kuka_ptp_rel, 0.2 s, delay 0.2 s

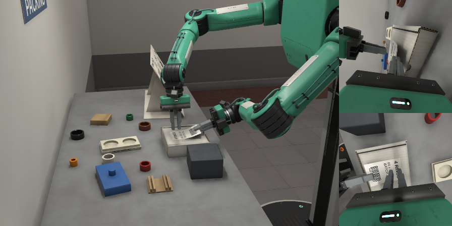R joints 83 16 -108 80 91 -60 -27, 617 1 891, -1 17 -99, 100 1 -1, 13. L joints 54 16 -109 105 -21 -94 19, 531 -4 869, 94 0 -34, -34 -1 -94, 0. Torso joints 727. Base. Camera 841 1317 1494, -14 -92 -38, -99 16 -2

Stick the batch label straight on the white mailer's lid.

R: PTP_REL {A1 -1.06, A2 -0.25, A3 0.20, A4 -0.78, A5 -0.71, A6 0.23, A7 -0.24}
L: PTP_REL {A1 -0.05, A2 0.01, A3 -0.03, A4 -0.13, A5 -0.04, A6 0.11, A7 0.09}
L: GRIP(0.0)
SET_torso({t1 0.8})
